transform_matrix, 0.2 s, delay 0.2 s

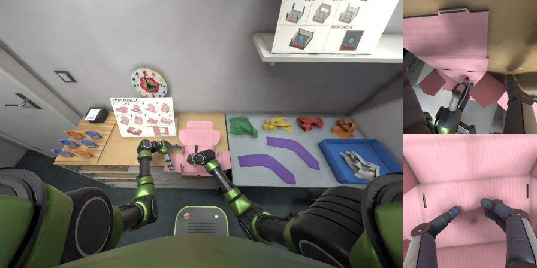R 455 39 820, 30 -5 -95, -1 -100 5, 41, tips 0 -27 144, 12 28 146, -12 35 145. L 484 168 829, -20 -67 -71, 97 -21 -7, 126, tips 0 75 146, 12 -104 128, -12 -104 128. Base. Camera 100 2 1687, 55 1 -83, 1 -100 0
right matrix: 0.954 -0.008 0.299 0.455 0.009 -0.998 -0.055 0.039 0.299 0.055 -0.953 0.820; gripper: 0.041; thumb: 0.000 -0.027 0.144; index: 0.012 0.028 0.146; middle: -0.012 0.035 0.145
left matrix: 0.109 0.974 -0.197 0.484 0.709 -0.215 -0.671 0.168 -0.696 -0.067 -0.714 0.829; gripper: 0.126; thumb: 0.000 0.075 0.146; index: 0.012 -0.104 0.128; middle: -0.012 -0.104 0.128
base: 0.000 0.000 0.000

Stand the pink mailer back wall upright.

right matrix: 0.956 -0.006 0.293 0.453 0.012 -0.998 -0.059 0.035 0.292 0.060 -0.954 0.807; gripper: 0.038; thumb: 0.000 -0.027 0.145; index: 0.012 0.027 0.147; middle: -0.012 0.029 0.146
left matrix: 0.179 0.971 -0.156 0.463 0.630 -0.235 -0.741 0.136 -0.756 0.034 -0.653 0.823; index: 0.012 -0.103 0.128
